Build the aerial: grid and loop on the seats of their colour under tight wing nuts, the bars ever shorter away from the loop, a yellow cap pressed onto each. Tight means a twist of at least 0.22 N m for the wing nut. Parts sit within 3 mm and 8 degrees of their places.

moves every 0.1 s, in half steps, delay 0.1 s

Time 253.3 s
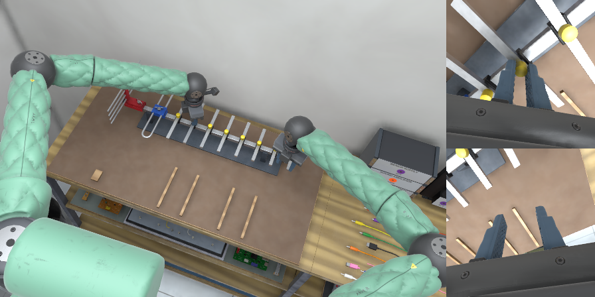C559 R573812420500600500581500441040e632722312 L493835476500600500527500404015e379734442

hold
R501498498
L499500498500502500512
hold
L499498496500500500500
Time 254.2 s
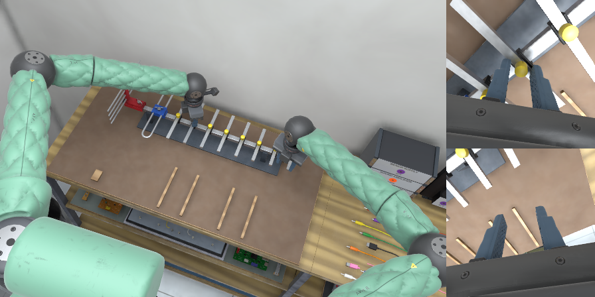C559 R573812420500600500581500441040e632722312 L492835477500600500526500404027e378733441

L490464501
L473464506
L452470514
L439482520500500500473e473496493
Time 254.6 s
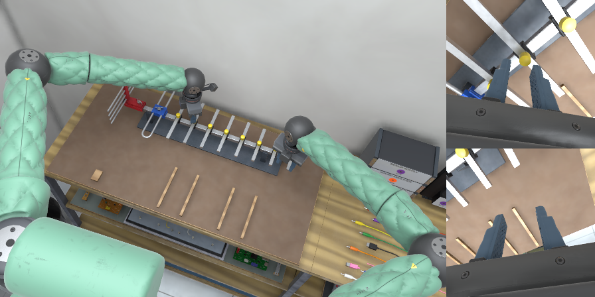C559 R573812420500600500581500441040e632722312 L488829478500600500526500404027e372731440

L443496519e475500493
L458508512e493510498
L476516505
L492510502
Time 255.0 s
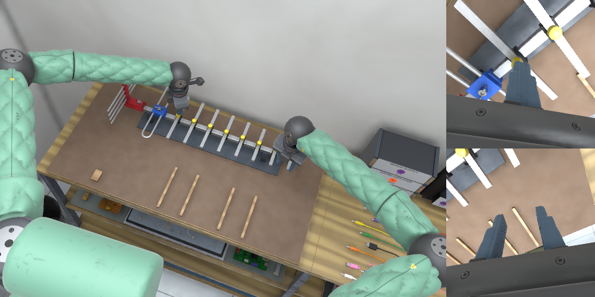C559 R572812420500600500581500441040e632722312 L478830482500600500526500403000e366731438

hold
L501504496
L501516496
L499524496
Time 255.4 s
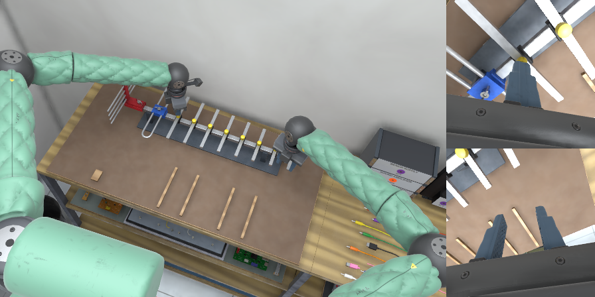C559 R573812420500600500581500441040e632722312 L477832482500600500526500404000e366732438

L499526496
L499532496
L499534496
L499524496
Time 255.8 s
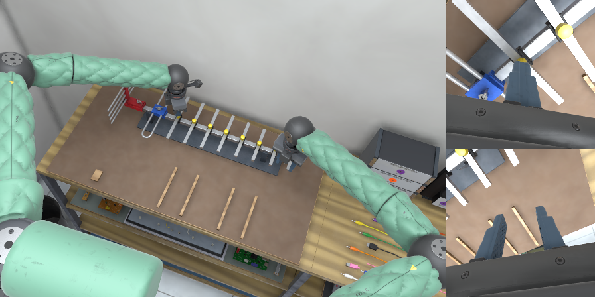C559 R572811419500600500581500441040e631723313 L477832482501600500526500404000e366733438

L497502497
L514488492e521498506
L544478481e546494514
L567478472e566498518
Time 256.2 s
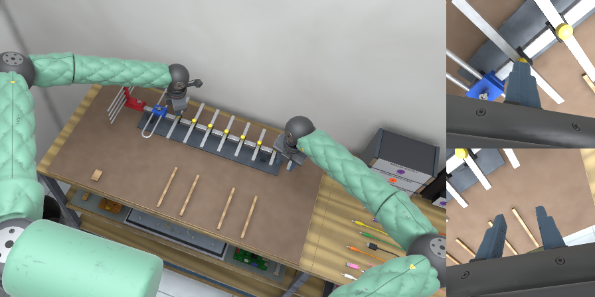C559 R573813420500600500581500441040e632723312 L479832482500600499526499404000e369732439

L568484469
L551498474
L529506485
L511514495
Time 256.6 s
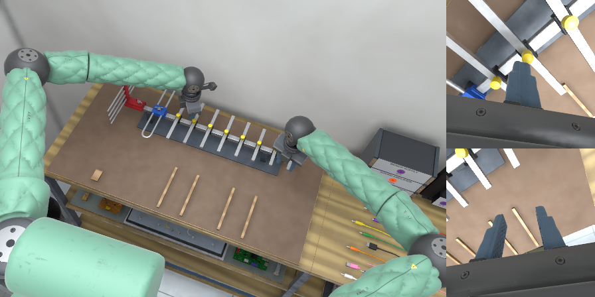C559 R573812420500600500581500441040e632723312 L492830477500600500526500404000e377732441

L501520498
L499522498
L499524498
L499530498
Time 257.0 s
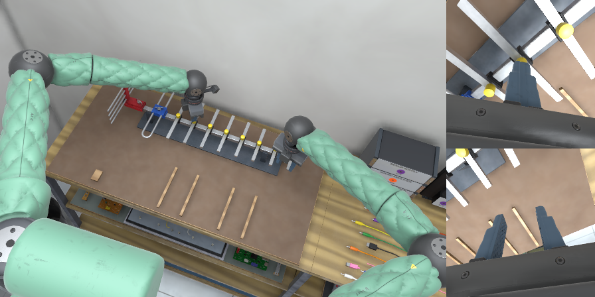C559 R572811420500600500581500441040e632723312 L493832477500600500526500404000e378733442

L499534498
L499524498
L499502498e513502502
L499492498e516496504
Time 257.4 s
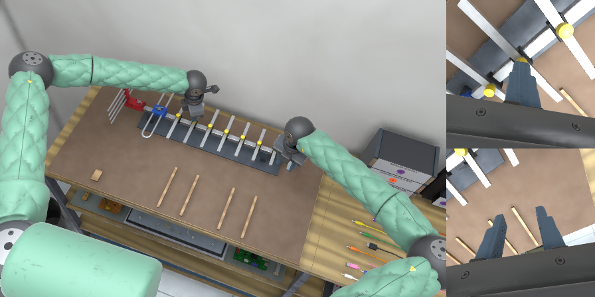C559 R573812419500600500581500441040e631723313 L493832477500600500526500404000e379733442

L501490498
hold
L498490492
hold
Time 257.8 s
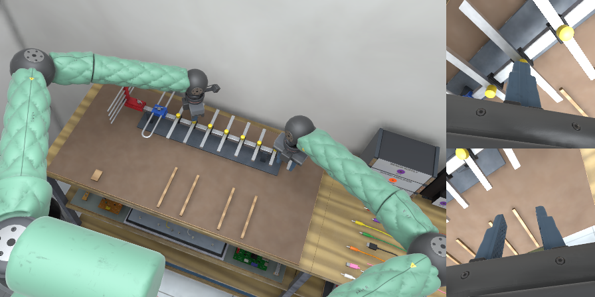C559 R573812420500600500581500441040e632722312 L493832477500600499526500404000e378732442

hold
hold
hold
L501498498
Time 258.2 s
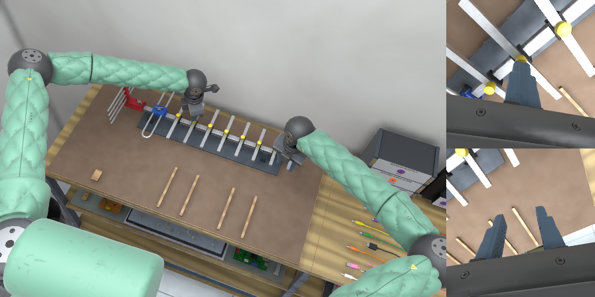C559 R573812420500600500581500441040e632723312 L492831476500600500526500404000e378732442

hold
hold
L531488485
L560482476
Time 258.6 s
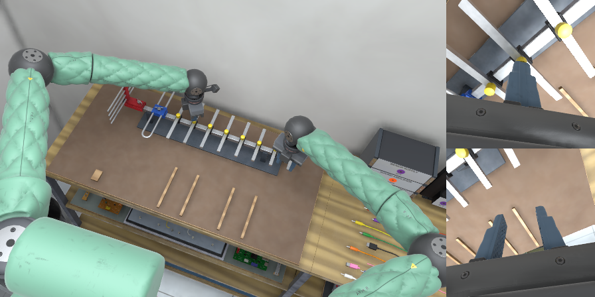C559 R573812420500600500581500441040e632722312 L493831476500600500526500404000e379732442

L571486473
L564496477e569512509
L541506484e556512506
L520510490
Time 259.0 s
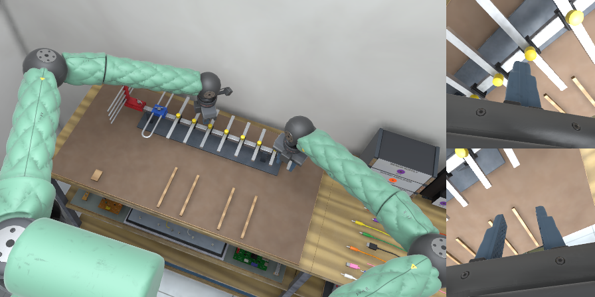C559 R573812420500600500581500441040e632722312 L507830472500600500526500404000e390732444

L505516494
L501518496
L497522497
L497528497
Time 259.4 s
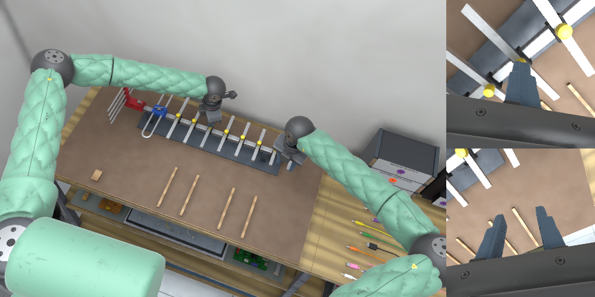C559 R573812420500600500581500441040e632722312 L508832471500600500526500404000e391734444

L497532497
L499530498
L499512498
L503492495
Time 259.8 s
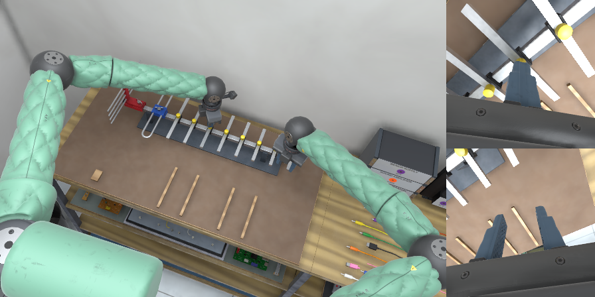C559 R573812419500600500581500441040e631723313 L508832471500600500526500404000e392734444

L528482488e537496504
L556476477e562498505
L566482470e572506504
L562490469e571514502
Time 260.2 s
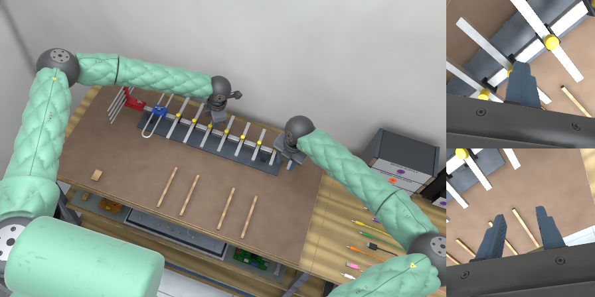C559 R573812420500600500581500441040e632722312 L517830469500600499526499404000e400733444

L538504480e554516501
L519508492e537516499
L505518496
L500520500
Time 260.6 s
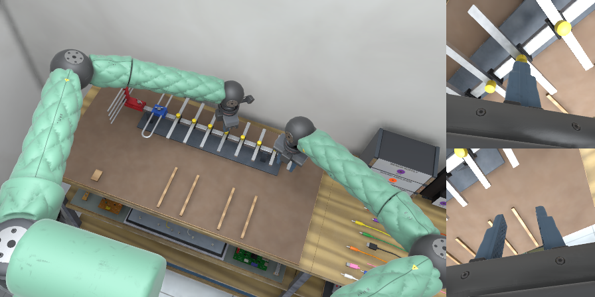C559 R573812419500600500581500441040e632722312 L524831465500600500526500404000e405734444

L498524499
L498528499
L498532499
L498530499
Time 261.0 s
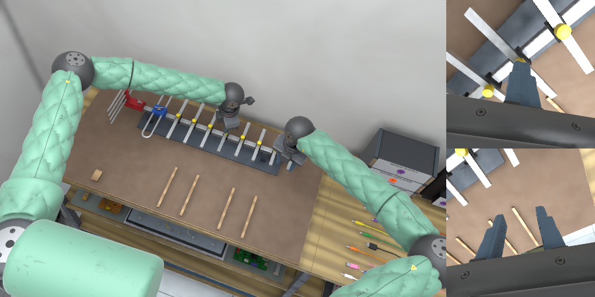C559 R573811419500600500581500441040e632723312 L524832465500600500526500404000e406735444

L498512499
L498494499
L498490499
L498490499
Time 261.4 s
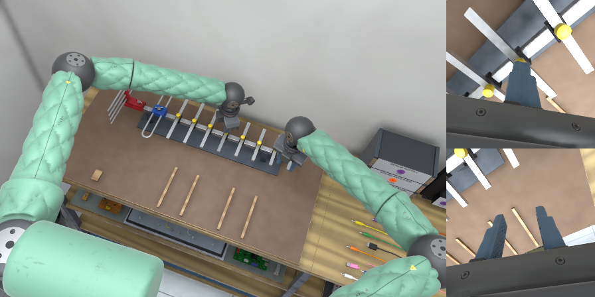C559 R573812420500600500581500441040e632723312 L524832466499600499526500403000e406735444

hold
hold
hold
hold
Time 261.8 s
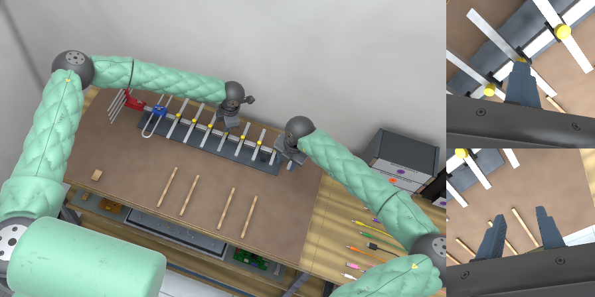C559 R573812420500600500581500441040e632722312 L524831465500600500526500404000e405734444

hold
L498500501
hold
hold
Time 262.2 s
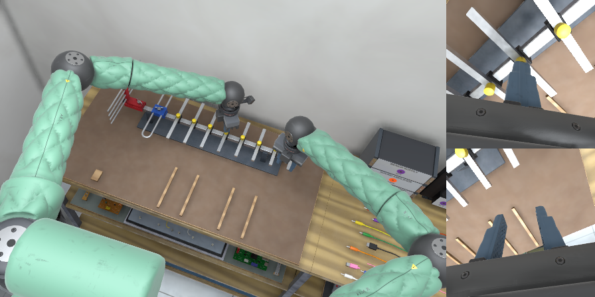C559 R573812420500600500581500441040e632722312 L524832466500600500526500404000e405735444

hold
R497488497500500500510 L499486496
R499478498 L499472498500500500540e515494500
R499458498 L499446498500500500540e511480501
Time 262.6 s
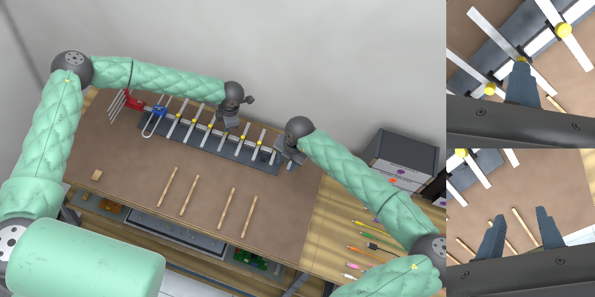C559 R573811420500600500581500441040e632721312 L524830466500600500526500404000e404733444

R499440498 L499422498500500500540e509472502
R497424497 L499402498500500500538
R498412499e495492510 L499390498e504460501
R499420498e495472506 L498386499e506456498
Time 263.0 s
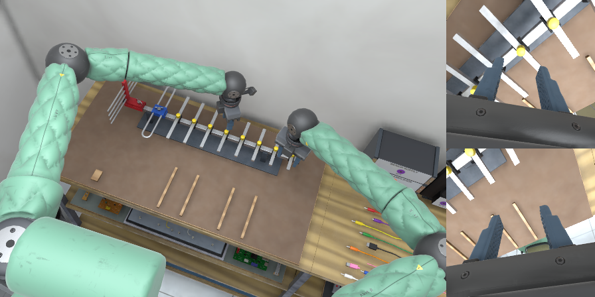C559 R573797420500600500581500441050e633716310 L524813466500600500526500403050e402724445

R499434498 L499386498e510454499
R499452498 L499398498
R498470499 L500414500
R499486498 L499440498
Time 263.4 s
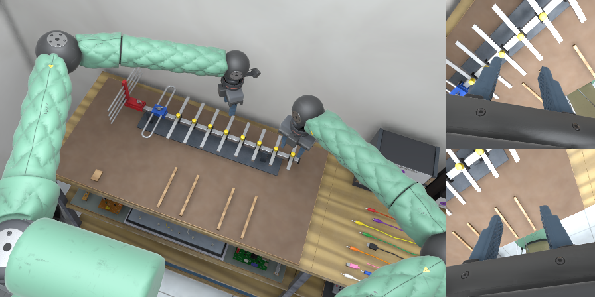C559 R573785420500600500581500441050e632710309 L524791466500600500526500404050e399714444

L499460498
L499480498
hold
hold
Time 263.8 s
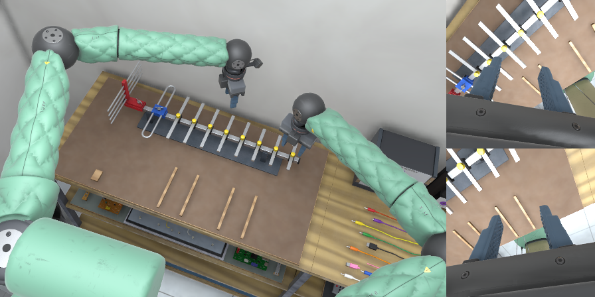C559 R573784420500600500581500441050e632709309 L524784466500600500526500404050e399712444

hold
hold
hold
R497496497
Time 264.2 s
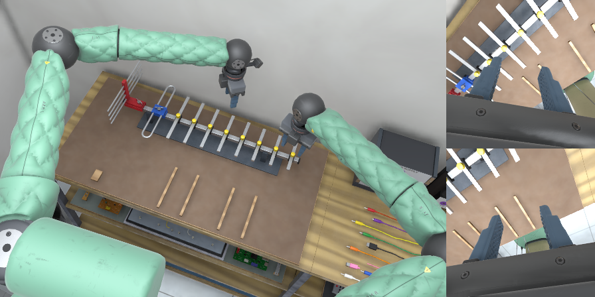C559 R573784420500600500581500441050e632709309 L524784466500600500526500404050e399712444

hold
hold
hold
hold
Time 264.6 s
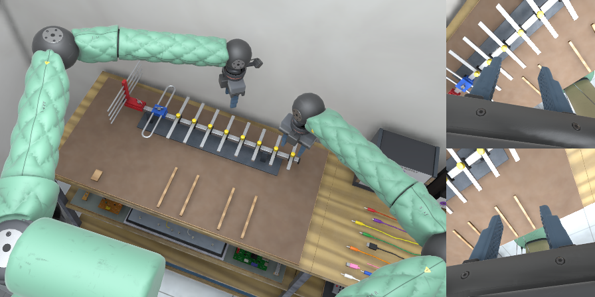C559 R573784420500600500581500441050e632709309 L524784466500600500526500404050e399712444

done
